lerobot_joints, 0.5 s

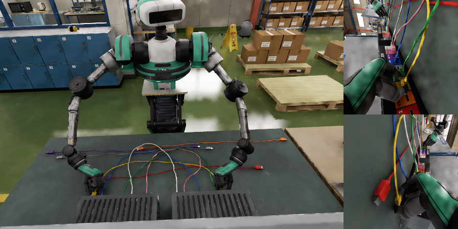R joints 58 51 -90 54 -16 39 18, 587 -328 12, 71 5 -70, -6 100 1, 20, tips 13 23 125, 15 72 125, 6 44 74, -10 40 66, -22 39 59. L joints 43 39 -50 59 112 -39 -129, 633 245 47, 71 -3 -71, 1 100 -3, 7, tips 18 -32 124, 16 -62 126, 7 -45 63, -10 -43 56, -22 -42 51. Torso joints 337. Base. Camera 1079 38 795, -81 0 -59, 2 100 -3
{"right_j1.pos": 58.1, "right_j2.pos": 51.0, "right_j3.pos": -89.6, "right_j4.pos": 54.0, "right_j5.pos": -16.0, "right_j6.pos": 38.6, "right_j7.pos": 17.6, "right_grip.pos": 21, "right_thumb_x.pos": 13.4, "right_thumb_y.pos": 22.6, "right_thumb_z.pos": 124.5, "right_index_x.pos": 14.6, "right_index_y.pos": 72.1, "right_index_z.pos": 125.4, "right_middle_x.pos": 6.4, "right_middle_y.pos": 43.8, "right_middle_z.pos": 74.1, "right_ring_x.pos": -9.8, "right_ring_y.pos": 40.2, "right_ring_z.pos": 66.1, "right_little_x.pos": -21.6, "right_little_y.pos": 38.8, "right_little_z.pos": 59.3, "left_j1.pos": 43.5, "left_j2.pos": 39.2, "left_j3.pos": -49.9, "left_j4.pos": 58.5, "left_j5.pos": 112.3, "left_j6.pos": -38.7, "left_j7.pos": -128.8, "left_grip.pos": 7, "left_thumb_x.pos": 18.2, "left_thumb_y.pos": -31.8, "left_thumb_z.pos": 124.0, "left_index_x.pos": 15.5, "left_index_y.pos": -62.0, "left_index_z.pos": 125.5, "left_middle_x.pos": 6.7, "left_middle_y.pos": -44.7, "left_middle_z.pos": 62.5, "left_ring_x.pos": -10.0, "left_ring_y.pos": -42.9, "left_ring_z.pos": 55.6, "left_little_x.pos": -22.1, "left_little_y.pos": -42.2, "left_little_z.pos": 50.9, "t1.pos": 337.2, "forward.pos": 0.0, "left.pos": 0.0, "turn_left.pos": 0.0}

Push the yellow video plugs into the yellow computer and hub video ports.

{"right_j1.pos": 58.5, "right_j2.pos": 50.3, "right_j3.pos": -90.1, "right_j4.pos": 53.3, "right_j5.pos": -16.3, "right_j6.pos": 38.3, "right_j7.pos": 18.8, "right_grip.pos": 10, "right_thumb_x.pos": 15.2, "right_thumb_y.pos": 30.3, "right_thumb_z.pos": 124.7, "right_index_x.pos": 15.4, "right_index_y.pos": 64.7, "right_index_z.pos": 125.5, "right_middle_x.pos": 6.3, "right_middle_y.pos": 43.5, "right_middle_z.pos": 73.9, "right_ring_x.pos": -9.9, "right_ring_y.pos": 40.3, "right_ring_z.pos": 65.4, "right_little_x.pos": -21.4, "right_little_y.pos": 38.8, "right_little_z.pos": 59.4, "left_j1.pos": 43.4, "left_j2.pos": 39.3, "left_j3.pos": -49.9, "left_j4.pos": 58.7, "left_j5.pos": 112.3, "left_j6.pos": -38.7, "left_j7.pos": -128.7, "left_grip.pos": 0, "left_thumb_x.pos": 21.9, "left_thumb_y.pos": -48.7, "left_thumb_z.pos": 118.0, "left_index_x.pos": 18.3, "left_index_y.pos": -44.7, "left_index_z.pos": 119.5, "left_middle_x.pos": 6.6, "left_middle_y.pos": -44.7, "left_middle_z.pos": 63.0, "left_ring_x.pos": -10.0, "left_ring_y.pos": -43.0, "left_ring_z.pos": 55.3, "left_little_x.pos": -21.5, "left_little_y.pos": -41.8, "left_little_z.pos": 51.1, "t1.pos": 337.0, "forward.pos": -0.1, "left.pos": 0.0, "turn_left.pos": 0.0}
